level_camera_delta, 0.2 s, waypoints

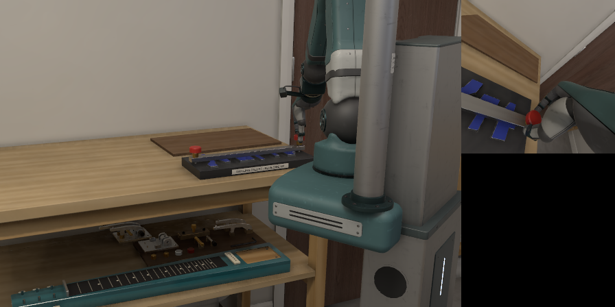R 201 383 1616, 0 100 1, -6 -1 100, 19, tips 17 22 125, 15 67 125, 6 44 70. Base. Camera 454, 0 26 97, 100 -1 0

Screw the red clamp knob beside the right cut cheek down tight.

R500500500500500500503t493499500i507503500m500500499 B500500500
